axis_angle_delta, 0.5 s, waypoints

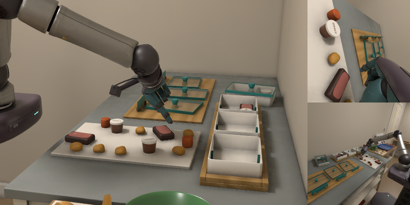R 570 84 930, 43 24 -87, -50 87 0, 61, tips 15 -5 124, 15 99 126, 7 44 74, -10 40 66, -21 39 60. Base. Camera 800 -1045 1322, -21 93 -30, 97 22 0

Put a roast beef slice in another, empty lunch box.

position: -0.3 0.1 -1.5; rotation: 0.33 0.18 0.93 1.5; gripper: 6.1; thumb: 0.0 0.0 0.0; index: 0.0 0.0 0.0; middle: 0.0 0.0 0.0; ring: 0.0 0.0 0.0; little: 0.0 0.0 -0.1
base: 0.0 0.0 0.0
